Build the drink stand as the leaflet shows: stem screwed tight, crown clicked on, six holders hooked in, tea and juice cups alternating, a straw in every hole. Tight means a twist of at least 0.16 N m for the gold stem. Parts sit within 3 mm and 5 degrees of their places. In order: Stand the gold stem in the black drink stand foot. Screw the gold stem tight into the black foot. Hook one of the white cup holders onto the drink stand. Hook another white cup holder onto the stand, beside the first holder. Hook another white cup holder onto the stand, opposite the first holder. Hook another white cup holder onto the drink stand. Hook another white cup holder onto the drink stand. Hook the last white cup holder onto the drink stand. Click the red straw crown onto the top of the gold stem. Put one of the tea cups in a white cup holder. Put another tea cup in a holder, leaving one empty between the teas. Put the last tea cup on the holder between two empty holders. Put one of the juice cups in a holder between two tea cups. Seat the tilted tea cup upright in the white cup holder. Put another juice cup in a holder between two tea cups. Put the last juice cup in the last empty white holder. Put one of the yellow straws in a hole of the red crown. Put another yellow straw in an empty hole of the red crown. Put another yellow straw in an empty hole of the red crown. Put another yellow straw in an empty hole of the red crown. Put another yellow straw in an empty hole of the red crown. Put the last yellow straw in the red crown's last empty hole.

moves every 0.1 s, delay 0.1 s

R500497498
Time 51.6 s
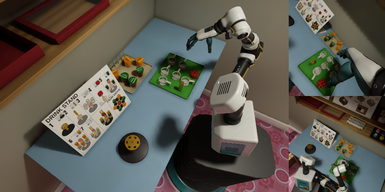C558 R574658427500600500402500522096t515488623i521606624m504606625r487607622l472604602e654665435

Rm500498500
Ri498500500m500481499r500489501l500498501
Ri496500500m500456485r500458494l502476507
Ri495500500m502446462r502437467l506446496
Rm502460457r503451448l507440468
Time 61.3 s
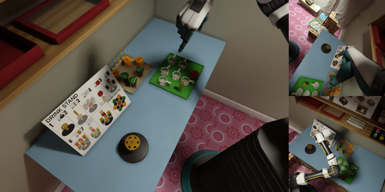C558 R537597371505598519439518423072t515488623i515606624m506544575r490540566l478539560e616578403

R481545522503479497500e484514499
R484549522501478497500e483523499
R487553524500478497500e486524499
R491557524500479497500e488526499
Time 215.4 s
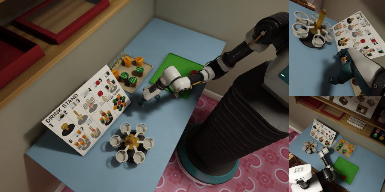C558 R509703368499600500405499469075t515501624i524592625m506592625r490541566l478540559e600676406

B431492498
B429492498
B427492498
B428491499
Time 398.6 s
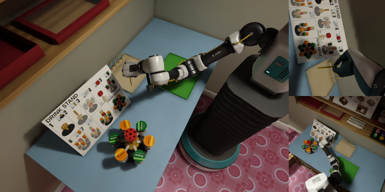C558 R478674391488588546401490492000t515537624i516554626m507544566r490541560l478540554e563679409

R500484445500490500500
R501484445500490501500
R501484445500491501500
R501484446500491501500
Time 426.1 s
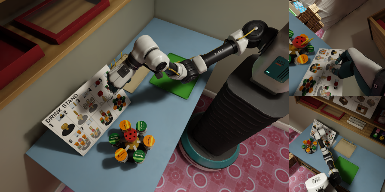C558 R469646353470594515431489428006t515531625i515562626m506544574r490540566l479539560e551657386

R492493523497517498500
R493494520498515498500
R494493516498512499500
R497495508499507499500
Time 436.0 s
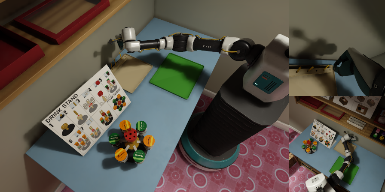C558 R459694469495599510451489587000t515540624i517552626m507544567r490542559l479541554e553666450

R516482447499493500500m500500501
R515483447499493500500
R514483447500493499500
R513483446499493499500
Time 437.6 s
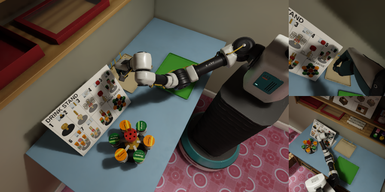C558 R470668384493599507422490562000t515540624i517552626m507544568r490542560l478540555e547677390

R500486458499494501500
R500488466499495501500
R501492477
R502495489500499500500
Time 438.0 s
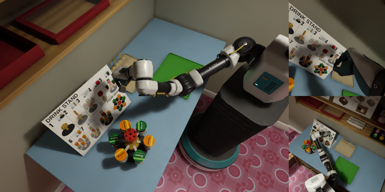C558 R469664368492599506418490556000t515540624i517552626m507544568r490542560l478540555e549671375

Rt500503499
hold
hold
hold
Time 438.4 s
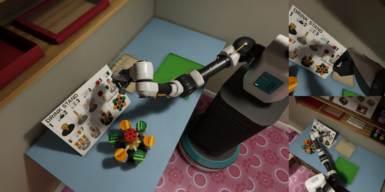C558 R469663366492600506418490556000t515540624i517552626m507544568r490542560l478540555e550669373

R501498500
R500498500
R500498501
hold
hold
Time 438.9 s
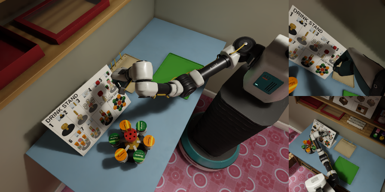C558 R469663367492600506418490556000t515540624i517552626m507544568r490542560l478540555e549669373

hold
Rt500503498
hold
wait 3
R502502510500501500500t500502499i500498499
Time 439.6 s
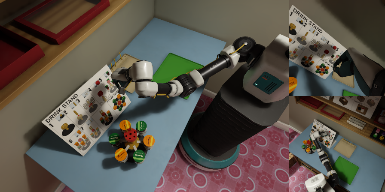C558 R469663367492600506418490556000t515540624i517551625m507544568r490542560l478540555e549669373

R502506522500503500500t500498500i499503500m500499503r499500502l501500502
R501511537500505500500t500493501i499510501m500499505r499500503l500500503
R501514544500506500500t500491501i499512501m500500506r500501503l500500503
R502517551500506500500r500500502
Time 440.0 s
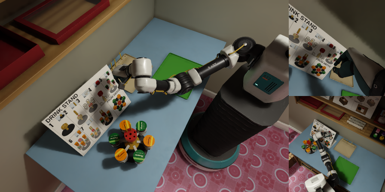C558 R469667377492600506420490560000t515535624i516557626m507543572r490541563l478540557e548673379

R502518554500507501500t500497500i499504500r500500502l500500502
R502518555500507501500
R501517555500507500500r500499501
R500517555500507500500r500499501l501499501
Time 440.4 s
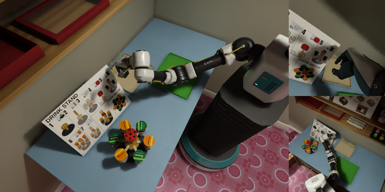C558 R469675398492599507426490567008t515531624i515563626m507544575r490542565l478540559e547681399

R498518556500508500500
R497518555500508500500r500499501
R495518556500507500500
R493517555500507500500
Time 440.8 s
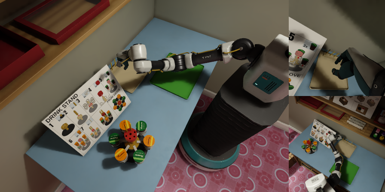C558 R467683420493600507434490574008t515531624i515563626m507544575r490540566l479539560e549681423

R491518555500507500500
R489518554500508500500t500501500
R488518554501507500500
R487518553500507501500
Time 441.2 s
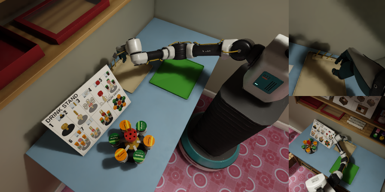C558 R463691442494600508441491581007t515531624i515563626m507544575r490540566l479539560e553675442

R487518553500507501500
R488517551500507501500
R489515547501506501500
R491513540501505500500
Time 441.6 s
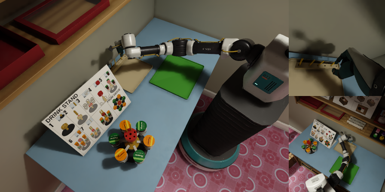C558 R457699463495600508449491586007t515532624i515563626m507544575r490540566l479539560e553671445

R493511531501504500500
R496507519501503500500
R499504511
hold
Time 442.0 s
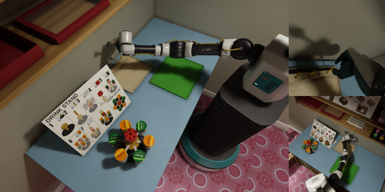C558 R454703475496600508454491588007t515532624i515563626m507544575r490540566l479539560e548670439

hold
R502498499
hold
hold
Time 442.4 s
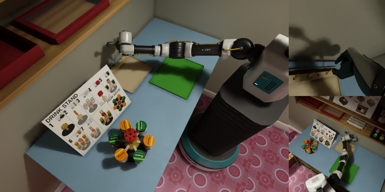C558 R453704476495600509454490588007t515532624i515563626m507544575r490540566l479539560e548669437

hold
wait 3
R504497499
R505497499
hold
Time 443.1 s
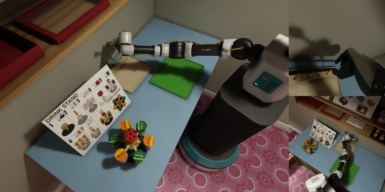C558 R453704475495600509454490588007t515532624i515563626m507544575r490540566l479539560e548669437

hold
hold
R505503498
R506508497500501501500
R506511498
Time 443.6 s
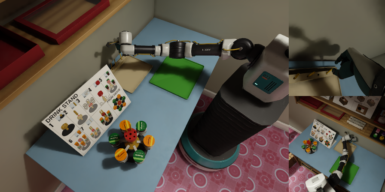C558 R454704475495600509454490588007t515532624i515563626m507544575r490540566l479539560e549670438

R504509499
R504507499
R503505499
R503502499
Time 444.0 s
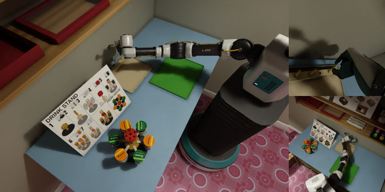C558 R455709475495599509455490589007t515532624i515563626m507544575r490540566l479539560e550672439

hold
hold
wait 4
Rt500504500i501494500
R504497501
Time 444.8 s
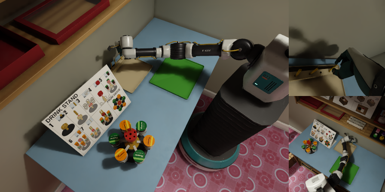C558 R455710474495599509455490589007t515532624i515563626m507544575r490540566l479539560e550673439

Rt500504500i501493499
Rt500504500i500493499
Rt500504500i500494500
Rt500504500i501495500
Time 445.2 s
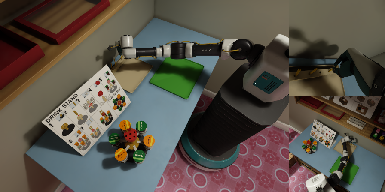C558 R455710475495599509455490589000t515537624i516554626m507544575r490540566l479539560e550673440

Rt500504500
Rt500504500
Rt500504499i500495499m500500499r500500499l500500499
Rt501506498i501493498m500500498r500500498l500500498
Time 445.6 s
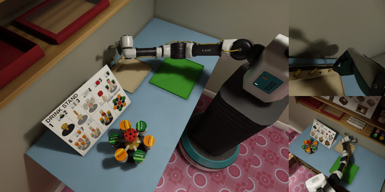C558 R455710475495599509455490589000t515540625i517552626m507544575r490540566l479539560e550673440

R503490499t500503499i500496499
R503482500t500497499i499504500m500499500r500501500l500501500
R503478501t500492500i498510500m500500501r500500501l500500501
R502481502500499500500t500492500i498514501
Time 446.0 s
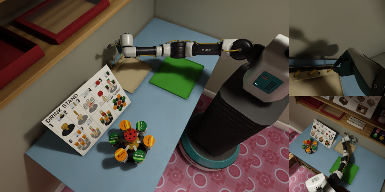C558 R455706475495599509455490589000t515538624i517552626m507543573r490540565l479539559e550672441

R502490501500499499500i499509499r500500501
R502498501i500503499
R502502500
hold
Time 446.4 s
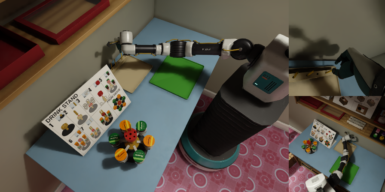C558 R455704475496600509454490588006t515531625i516562625m507544574r490540566l478539559e549670440

hold
hold
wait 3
R505503495
R507508492
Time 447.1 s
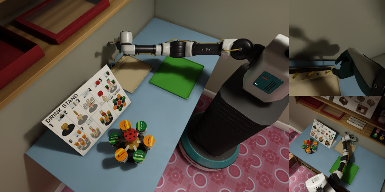C558 R455704475496600509454490588006t515531625i516562625m507544574r490540566l478539559e549670440

R507511492
R505510496
R503508498499500501500
R503506499
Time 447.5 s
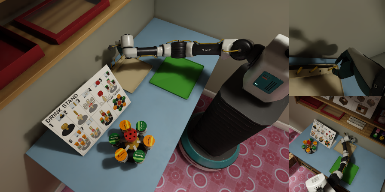C558 R456708473496599509454490588006t515531625i516562625m507544574r490540566l478539559e551673442

hold
hold
hold
hold
hold
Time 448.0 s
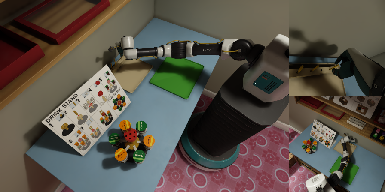C558 R456710473495600508454490588006t515531625i516562625m507544574r490540566l478539559e552673442

hold
hold
R506498502
R509498503
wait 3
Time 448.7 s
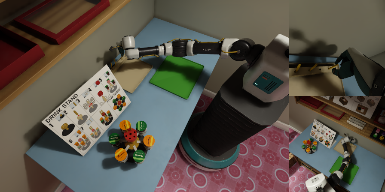C558 R458710474495599509454490588006t515531625i516562625m507544574r490540566l478539559e554673446

hold
R503498500
hold
hold
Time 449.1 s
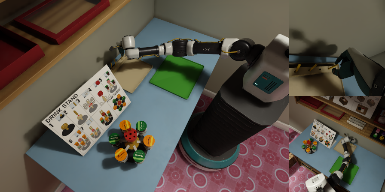C558 R458710474495600508454490588006t515531625i516562625m507544574r490540566l478539559e554673446

hold
hold
hold
Rt500506500i500496501
hold
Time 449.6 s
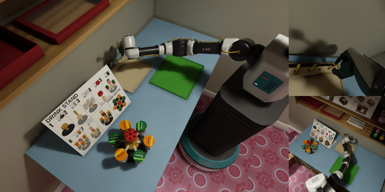C558 R458710474495600508454490588006t515531625i516562625m507544574r490540566l478539559e554673446

Rt500506500i500495500
Rt500505500i501493500
Rt500505500i501493500
Rt501502499i501496498
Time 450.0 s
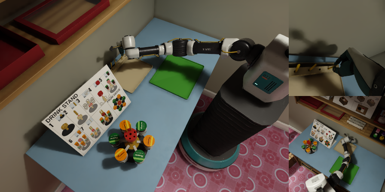C558 R458710474495600508454490588000t515538625i516556627m507544574r490540566l478539559e554672446

Rt501506497i501493497m500500499r500500499l501501499
Rt501507497m500500497r500500497l501500497
Rl501500497
Rm500500497r500500497
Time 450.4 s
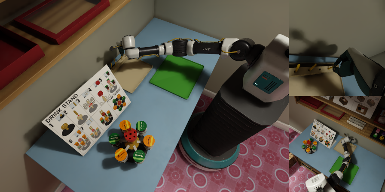C558 R458710474495600508454490588000t515538624i516555626m507544572r490540564l479539558e554672446

Rm500500497r500500497l500500498
hold
Rm500500497r500501498l500501498
R502497500
R503492499
R503487499
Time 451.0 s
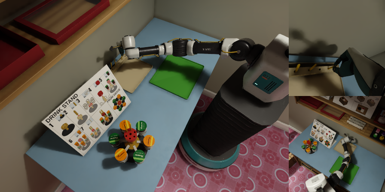C558 R458710474495600508454490588000t515538624i516555626m507544567r490541560l479540554e554672446

R504479499m500500499r500501499l500501499
R504474499
R504470497
R505469494500499500500
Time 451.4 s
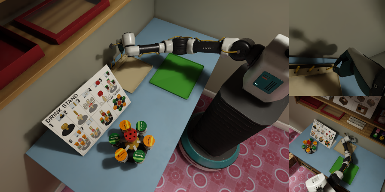C558 R458704473495600509454490588000t515538624i516555626m507544566r490542559l478541553e554670448

R507470480500496500500
R511473466500493500500
R513477454500491500500
R515478450500490500500
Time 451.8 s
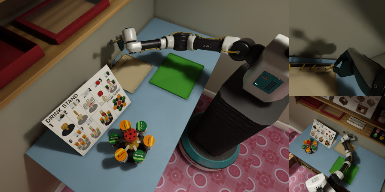C558 R459693466494599508450490586000t515538624i516555626m507544566r490542559l478541553e555664453

R515479447499490500500
R515479448499490500500
R514479448499490500500
R513479447499489500500
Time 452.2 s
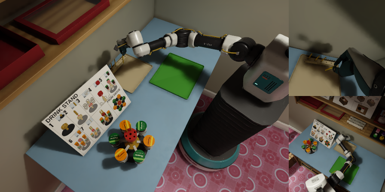C558 R465685446493599508439489579000t515538624i516555626m507544566r490542559l478541553e556662455

R512479447499489500500
R511480447499490500500
R510480448500491500500
R507481446500491500500
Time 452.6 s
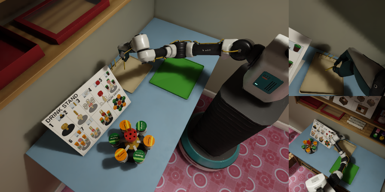C558 R469677425491599506428490569000t515538624i516555626m507544566r490542559l478541553e551674440

R504482446500491499500
R501483445500491499500
R498484446501492500500
R494486446501492500500
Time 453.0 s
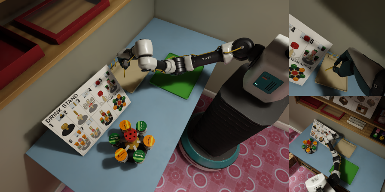C558 R470670404492600504420491560000t515538624i516555626m507544566r490542559l478541553e547680412

R491487446501493500500
R490487447501493500500
R492488446501493500500
R494488446501492500500
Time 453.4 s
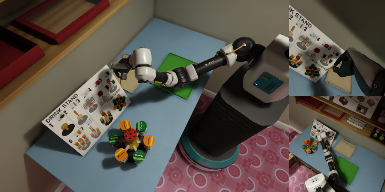C558 R467665382492600505415490551000t515538624i516555626m507544566r490542559l478541553e546675388

R498488444500491500500
R501487445500491500500
R506487446500490500500
R509487446500489501500
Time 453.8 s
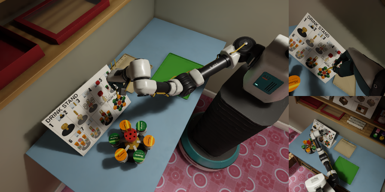C558 R465661360492600505409490541000t515538624i516555626m507544566r490542559l478541553e549666371

R514488447499488501500
R516488447499488501500
R519487447499488500500
R519487449500488500500
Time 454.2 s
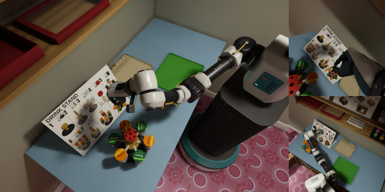C558 R469657338491599503404490526000t515538624i516555626m507544566r490542559l478541553e554659359

R519488451499488500500
R518490455499489500500
R514498466499492500500
R510507477500495500500
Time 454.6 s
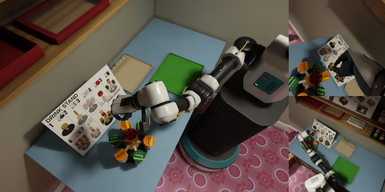C558 R476653319490600501401490510000t515538624i516555626m507544566r490542559l478541553e560653351

R505512489500497500500
R503510496
R502504500
hold
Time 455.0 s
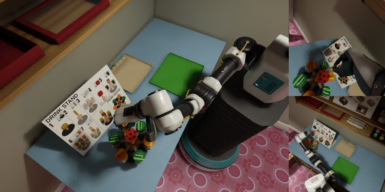C558 R478657312491600501401491505000t515538624i516555626m507544566r490542559l478541553e562655349

hold
hold
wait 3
R501498501
R500498501
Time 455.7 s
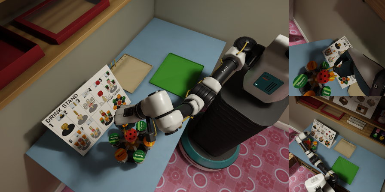C558 R478657312491600501401490505000t515538624i516555626m507544566r490542559l478541553e563655349

hold
hold
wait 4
R502499500499500499500
R501499501499500496500
